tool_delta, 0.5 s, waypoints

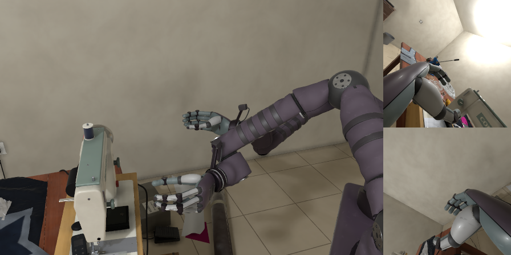R -13 532 1123, -99 0 -17, -17 6 98, 70, tips 15 -1 140, 21 85 141, 4 84 141, -13 85 136, -27 88 121. L -82 521 707, -99 0 -17, -17 12 98, 71, tips 15 1 140, 24 -85 140, 6 -85 141, -9 -32 70, -22 -32 62. Camera 1512, 0 44 90, 100 0 0

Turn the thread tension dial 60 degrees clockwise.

R500500500500500500501t500500500i500500500r500500500l500500500 L510499478501500500501t500501500i500499500m500500500r500500500l500500499
